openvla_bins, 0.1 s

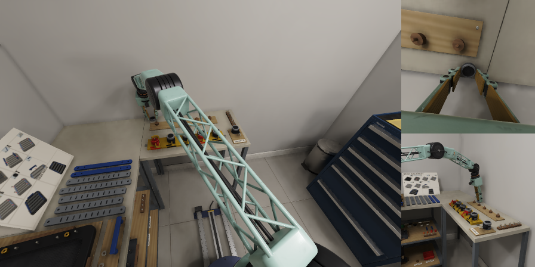R -387 -138 1253, -4 55 83, -99 11 -12, 49. Base. Camera 780, 0 -74 -68

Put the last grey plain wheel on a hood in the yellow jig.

128 127 127 128 128 128 57 128 128 128
